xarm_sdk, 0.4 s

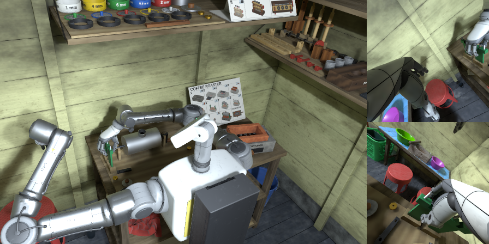R 609 196 138, 0 0 -100, 0 100 0, 27, tips 15 29 134, 24 73 135, 6 73 135, -11 73 132. L 483 470 321, 0 0 -100, -100 0 0, 104, tips 9 10 133, 25 -112 135, 7 -113 135, -11 -113 131. Base. Camera -594 500 1202, 69 -43 -58, -49 -87 7
right.set_servo_cartesian([609.1, 195.9, 138.4, -179.9, -0.1, 179.8])
right.set_gripper_position(225)
right.move_thumb(15.0, 29.0, 134.0)
right.move_index(24.4, 72.6, 135.5)
right.move_middle(6.1, 72.7, 135.4)
right.move_ring(-11.1, 73.5, 131.5)
left.set_servo_cartesian([483.4, 470.3, 320.8, 179.9, -0.1, -90.0])
left.set_gripper_position(850)
left.move_thumb(8.8, 9.9, 133.1)
left.move_index(24.9, -112.5, 134.8)
left.move_middle(6.5, -112.5, 135.3)
left.move_ring(-11.3, -113.2, 131.3)
base.move(0.0, 0.0, 0.0)

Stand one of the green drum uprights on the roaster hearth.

right.set_servo_cartesian([609.3, 195.8, 138.4, -179.8, 0.0, 179.8])
right.set_gripper_position(174)
right.move_thumb(16.0, 33.0, 134.0)
right.move_index(24.4, 67.6, 135.5)
right.move_middle(6.1, 67.7, 135.4)
right.move_ring(-11.1, 67.5, 131.5)
left.set_servo_cartesian([483.2, 470.4, 320.9, 179.9, -0.1, -90.0])
base.move(-0.2, 0.0, 0.0)
